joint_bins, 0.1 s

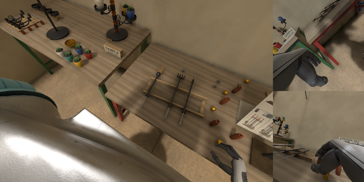R joints -17 11 17 92 118 -47 -82, 378 -256 706, 47 62 -62, 79 1 61, 28, tips 15 26 124, 21 68 125, 4 69 125. L joints -55 14 26 102 90 -23 -72, 95 420 610, 0 0 -100, -100 0 0, 49, tips 15 -15 124, 21 -79 126, 4 -79 125. Torso joints 257. Base. Head 33 59. Camera 146 38 1296, 44 28 -85, 54 -84 0

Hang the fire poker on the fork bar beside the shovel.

128 128 127 129 127 129 129 74 128 128 128 128 128 128 128 128 128 129 129 128 127 128 128 129 131 128 128 128 128 128 128 128 128 128 128 134 129 130 128 128
